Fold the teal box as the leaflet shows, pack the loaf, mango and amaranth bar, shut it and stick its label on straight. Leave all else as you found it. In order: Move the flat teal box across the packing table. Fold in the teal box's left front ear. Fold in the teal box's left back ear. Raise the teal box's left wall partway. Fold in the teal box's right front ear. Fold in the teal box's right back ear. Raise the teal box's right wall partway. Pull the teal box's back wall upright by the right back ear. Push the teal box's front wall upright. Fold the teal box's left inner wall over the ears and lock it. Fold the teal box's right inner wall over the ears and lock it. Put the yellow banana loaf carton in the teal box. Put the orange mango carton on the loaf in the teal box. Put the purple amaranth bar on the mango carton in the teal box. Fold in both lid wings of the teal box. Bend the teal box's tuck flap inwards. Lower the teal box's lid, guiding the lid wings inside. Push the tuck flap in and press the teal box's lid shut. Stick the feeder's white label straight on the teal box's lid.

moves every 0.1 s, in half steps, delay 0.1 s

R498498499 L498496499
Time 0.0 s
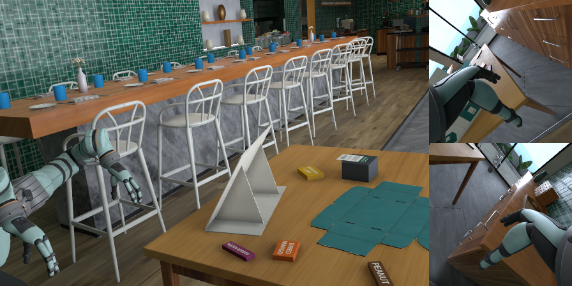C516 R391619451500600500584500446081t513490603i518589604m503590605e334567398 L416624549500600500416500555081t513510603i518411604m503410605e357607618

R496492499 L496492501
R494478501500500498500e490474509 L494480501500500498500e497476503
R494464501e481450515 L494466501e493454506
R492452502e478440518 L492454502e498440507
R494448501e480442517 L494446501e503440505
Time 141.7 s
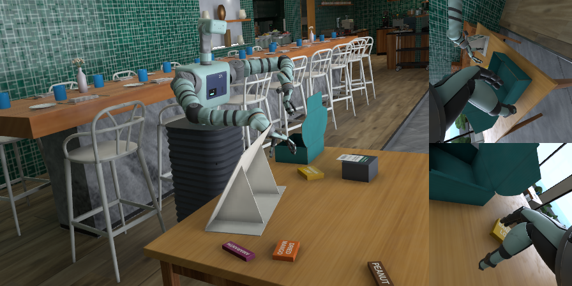C516 R558642685505600501599495512081t512489603i518587605m503590605e467593710 L591619793541590487548490587050t512492605i518430605m504430605e596563889

R499496502
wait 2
L496498499498500500500
L487496497495504505500
L475492492492508510500
L462486487485512514500
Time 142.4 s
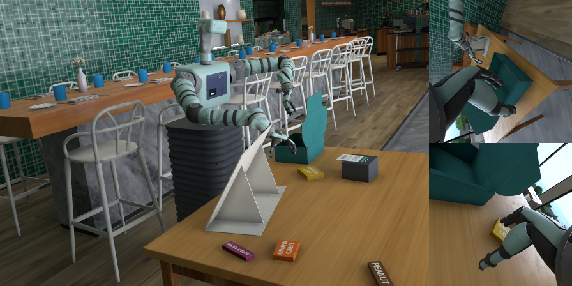C516 R559642685505600500599495512081t512489603i518587605m503590605e467593710 L590619792540591485550493587050t512492605i518430605m504430605e596564889

L451478483478516520500
L441468479473518525500
L437456476466518529500
L438442474456516531500
L446424474450510533500e494532516
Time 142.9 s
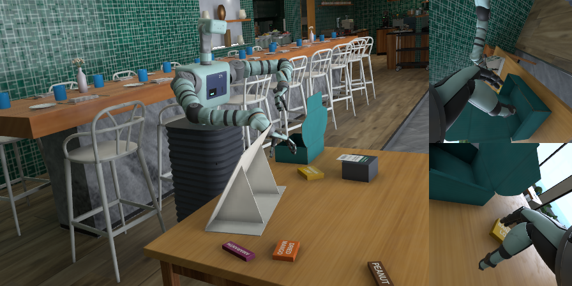C516 R559642685505600500599495512081t512489603i518587605m503590605e467593710 L575612786518590461560522577050t512492605i518430605m504430605e596569892

L459410477445502536500e492532518
L479398482441490537500e489538523
L506394490441478537500e486546526
L533396500443466537500e484546527
L561410512449454535500e480550528
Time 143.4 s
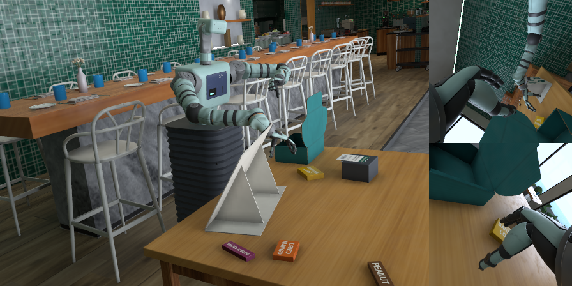C516 R559642685505600500599495512081t512489603i518587605m503590605e467593710 L568586779495561421542573554050t512492605i518430605m504430605e593577898

L586430524461442534500e478552528
L602456537476434535500e476550527
L608486547490432535500e475548525
L602514555503434536500e474550521
L591542560518438539500e477546516
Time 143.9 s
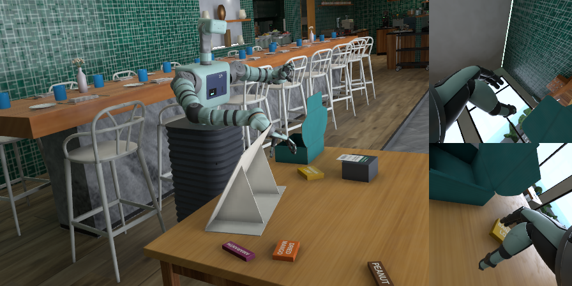C516 R559642685505600500599495512081t512489603i518587605m503590605e467593710 L592570787527538412491592537050t512492605i518430605m504430605e587587906

L572562565530448538500e476544512
L550576568538458538500e476544510
L525582568544470538500e475542508
L502582567548482536500e475538508
L486578567547492534500e475534508
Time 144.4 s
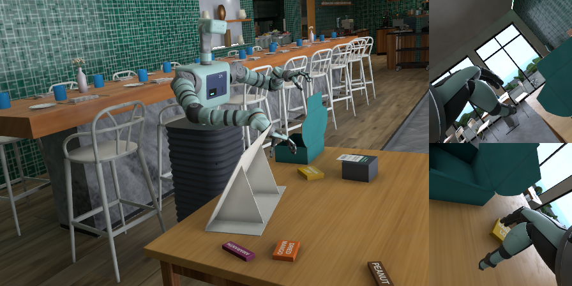C516 R559642685505600500599495512081t512489603i518587605m503590605e467593710 L610589805540572443443568546050t512492605i518430605m504430605e580599911

L475570564546500530500e477530508
L467558560544508526500e479526507
L464548554539514523500e481522507
L464538548531516519500e483518506
L468528539525514517500e487514505
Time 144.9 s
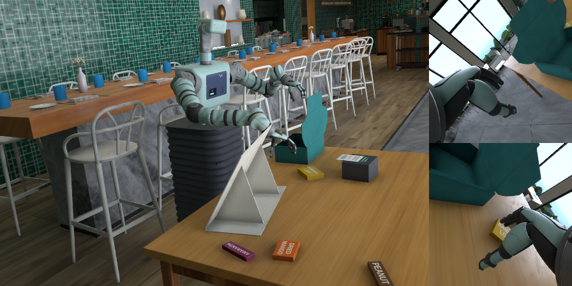C516 R559642685505600500599495512081t512489603i518587605m503590605e468593710 L603608823517596478432528568050t512492605i518430605m504430605e573607914

L473520531519512512500e490510502
L479512524515512509500e494506501
L487506514510508506500e498502500
L493500506e501500498
L497498503
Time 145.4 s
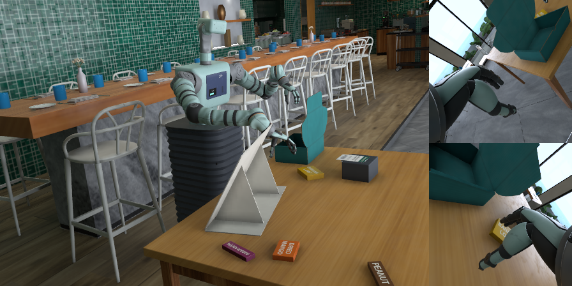C516 R559642685505600500599495512081t512489603i518587605m503590605e468593710 L596614831505600493439509578050t512492605i518430605m504430605e570609916

hold
hold
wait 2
B505499502
B518495507
B533491513
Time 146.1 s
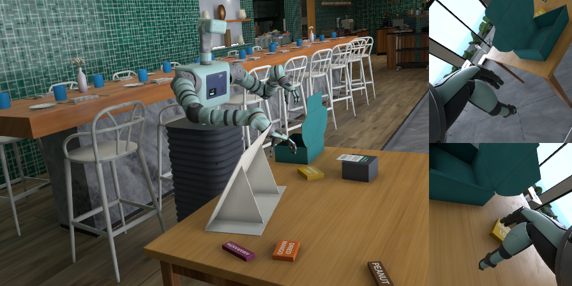C516 R559642685505600500599495512081t512489603i518587605m503590605e468593709 L596614831505600493438509578050t512492605i518430605m504430605e570609916

B543489517
B545489518
B541490516
B529492511
B512496505
